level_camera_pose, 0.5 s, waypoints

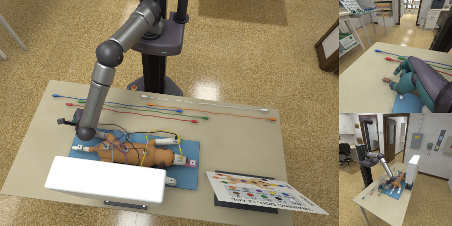R -440 1035 451, -61 79 5, 9 0 100, 12, tips 15 28 124, 15 66 125, 6 43 74, -10 40 66, -21 40 59. Base. Camera 1079, 5 90 44, 100 -5 0
R390759363439579505509500600012t500500500i500500500m500500500r500500500l500500500 B500500500

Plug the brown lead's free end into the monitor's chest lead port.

R384767363439579505509500600012
